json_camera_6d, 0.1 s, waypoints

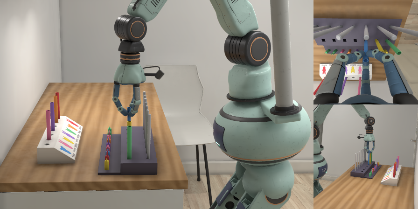R -84 21 1498, -3 97 26, -44 22 -87, 6, tips 0 -11 146, 10 4 146, -9 5 146. Base. Camera 558, 2 -97 -26
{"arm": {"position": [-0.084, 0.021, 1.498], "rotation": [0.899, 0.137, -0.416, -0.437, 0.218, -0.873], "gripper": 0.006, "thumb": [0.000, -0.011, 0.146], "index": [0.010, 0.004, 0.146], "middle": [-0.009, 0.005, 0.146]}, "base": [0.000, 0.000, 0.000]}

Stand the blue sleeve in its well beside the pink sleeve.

{"arm": {"position": [-0.100, -0.013, 1.487], "rotation": [0.899, 0.135, -0.416, -0.437, 0.219, -0.873], "gripper": 0.000, "thumb": [0.000, -0.002, 0.141], "index": [-0.003, -0.002, 0.139], "middle": [0.004, -0.002, 0.138]}, "base": [0.000, 0.000, 0.000]}
